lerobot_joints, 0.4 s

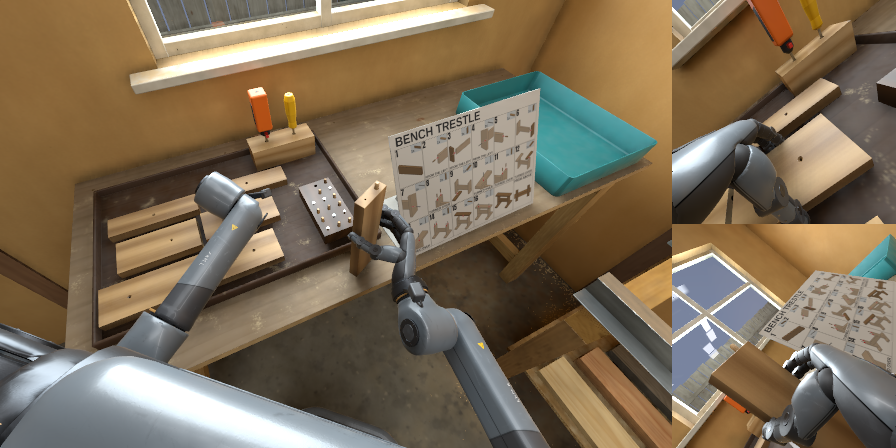R joints -6 19 -33 101 -144 -6 -113, 488 65 1005, 38 93 2, 93 -38 1, 63, tips 17 7 124, 27 87 125, 6 87 125, -16 87 121. L joints -1 22 -5 99 -6 -71 53, 527 406 864, 1 -1 -100, -75 -66 0, 84, tips 16 4 124, 28 -96 125, 6 -97 125, -17 -97 121. Torso joints 753. Base. Camera 119 21 1499, 57 17 -80, 29 -96 0
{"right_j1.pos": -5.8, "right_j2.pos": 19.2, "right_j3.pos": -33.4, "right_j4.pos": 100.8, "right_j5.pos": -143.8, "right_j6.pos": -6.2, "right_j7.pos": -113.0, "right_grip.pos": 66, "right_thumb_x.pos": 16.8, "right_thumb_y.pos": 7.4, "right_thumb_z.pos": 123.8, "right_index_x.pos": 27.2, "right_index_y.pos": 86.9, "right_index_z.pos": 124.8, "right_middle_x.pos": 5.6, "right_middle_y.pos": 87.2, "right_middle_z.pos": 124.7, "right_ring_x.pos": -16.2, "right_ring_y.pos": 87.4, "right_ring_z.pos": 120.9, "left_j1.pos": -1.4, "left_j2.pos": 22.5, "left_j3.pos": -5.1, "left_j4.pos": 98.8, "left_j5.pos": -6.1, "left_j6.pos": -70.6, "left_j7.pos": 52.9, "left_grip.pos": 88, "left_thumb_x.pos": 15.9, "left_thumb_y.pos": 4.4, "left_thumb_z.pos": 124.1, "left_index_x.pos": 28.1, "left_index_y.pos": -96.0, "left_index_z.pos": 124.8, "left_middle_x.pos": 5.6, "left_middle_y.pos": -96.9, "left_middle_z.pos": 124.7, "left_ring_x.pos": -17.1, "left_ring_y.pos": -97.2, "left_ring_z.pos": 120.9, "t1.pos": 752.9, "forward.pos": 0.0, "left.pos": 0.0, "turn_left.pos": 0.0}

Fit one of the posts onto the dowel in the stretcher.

{"right_j1.pos": -5.8, "right_j2.pos": 19.3, "right_j3.pos": -33.5, "right_j4.pos": 100.3, "right_j5.pos": -143.7, "right_j6.pos": -5.9, "right_j7.pos": -112.9, "right_grip.pos": 50, "right_thumb_x.pos": 20.6, "right_thumb_y.pos": 55.4, "right_thumb_z.pos": 110.8, "right_index_x.pos": 27.2, "right_index_y.pos": 58.9, "right_index_z.pos": 120.8, "right_middle_x.pos": 5.6, "right_middle_y.pos": 70.3, "right_middle_z.pos": 122.5, "right_ring_x.pos": -18.2, "right_ring_y.pos": 80.5, "right_ring_z.pos": 121.1, "left_j1.pos": -1.1, "left_j2.pos": 22.6, "left_j3.pos": -4.8, "left_j4.pos": 99.4, "left_j5.pos": -5.6, "left_j6.pos": -71.6, "left_j7.pos": 52.5, "left_grip.pos": 72, "left_thumb_x.pos": 19.2, "left_thumb_y.pos": -46.8, "left_thumb_z.pos": 121.6, "left_index_x.pos": 26.1, "left_index_y.pos": -66.0, "left_index_z.pos": 124.0, "left_middle_x.pos": 5.6, "left_middle_y.pos": -79.9, "left_middle_z.pos": 123.7, "left_ring_x.pos": -16.1, "left_ring_y.pos": -88.0, "left_ring_z.pos": 121.8, "t1.pos": 752.7, "forward.pos": 0.0, "left.pos": 0.0, "turn_left.pos": 0.0}
